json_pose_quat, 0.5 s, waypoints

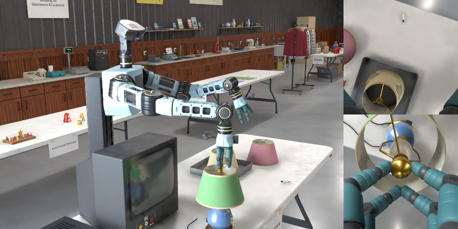R 562 -489 302, 0 0 -100, 13 99 0, 20, tips 19 -18 130, 19 18 130, -19 6 127, -19 -5 127. L 693 129 343, 45 -8 -89, -17 -99 0, 112, tips 19 94 113, 19 -94 113, -19 -94 113, -19 93 114. Base. Camera 555 -2039 857, -13 97 -22, 99 13 -2
{"right": {"position": [0.562, -0.489, 0.302], "rotation": [0.002, -0.063, -0.998, 0.000], "gripper": 0.020, "thumb": [0.019, -0.018, 0.130], "index": [0.019, 0.018, 0.130], "middle": [-0.019, 0.006, 0.127], "ring": [-0.019, -0.005, 0.127]}, "left": {"position": [0.693, 0.129, 0.343], "rotation": [0.020, 0.968, -0.084, 0.234], "gripper": 0.112, "thumb": [0.019, 0.094, 0.113], "index": [0.019, -0.094, 0.113], "middle": [-0.019, -0.094, 0.113], "ring": [-0.019, 0.093, 0.114]}, "base": [0.000, 0.000, 0.000]}

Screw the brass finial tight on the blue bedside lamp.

{"right": {"position": [0.562, -0.493, 0.300], "rotation": [-0.002, -0.205, -0.979, 0.000], "gripper": 0.005, "thumb": [0.019, 0.003, 0.121], "index": [0.019, -0.012, 0.115], "middle": [-0.019, -0.013, 0.116], "ring": [-0.019, 0.013, 0.116]}, "left": {"position": [0.693, 0.129, 0.342], "thumb": [0.019, 0.095, 0.112], "index": [0.019, -0.095, 0.112], "middle": [-0.019, -0.095, 0.112], "ring": [-0.019, 0.094, 0.113]}}
